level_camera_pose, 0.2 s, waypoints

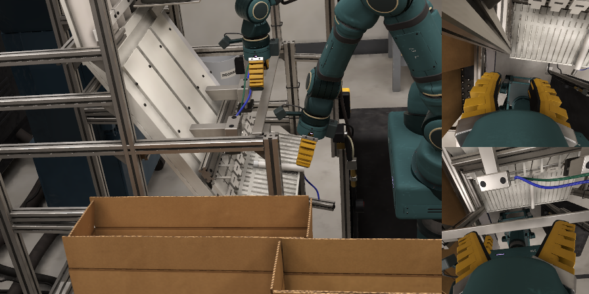R 13 731 1586, 0 100 0, 16 0 99, 87. L 102 864 1405, -28 96 0, 19 6 98, 46. Camera 1829, -6 50 86, 99 12 0
R503683646500600500516500599087 L525716601472596500519506598046

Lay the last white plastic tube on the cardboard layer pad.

L527722613470595501517505598045
